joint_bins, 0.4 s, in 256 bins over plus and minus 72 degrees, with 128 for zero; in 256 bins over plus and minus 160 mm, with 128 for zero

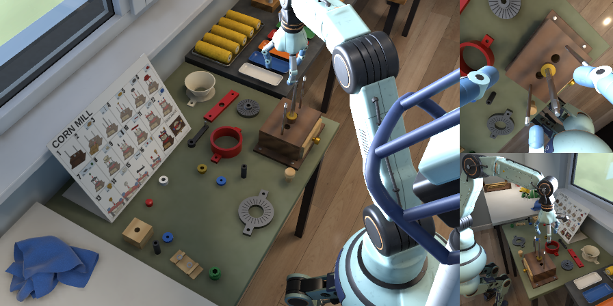R joints 66 22 79 10 72 125, 230 -486 276, 1 -3 -100, -97 24 -2, 83, tips 0 -50 147, 43 25 146, -43 25 146. Torso joints 188. Base. Camera 277 570 1190, 7 -62 -78, -99 -11 0

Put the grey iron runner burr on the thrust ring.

120 151 108 127 126 119 151 128 128 128 128 128 128 128 128 128 128 128 128 128
